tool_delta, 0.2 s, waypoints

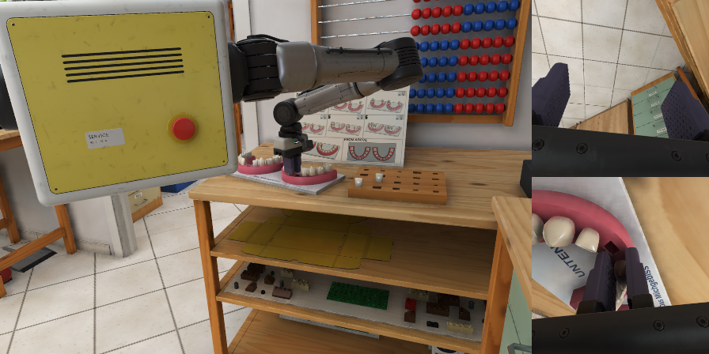R 58 356 1108, 1 100 1, -81 2 -58, 14. L -403 55 1046, 0 100 0, 93 0 36, 94. Base. Camera 1196, -2 32 95, 100 6 0

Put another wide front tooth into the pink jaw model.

R500500501500500500515 L500500500 B500500500
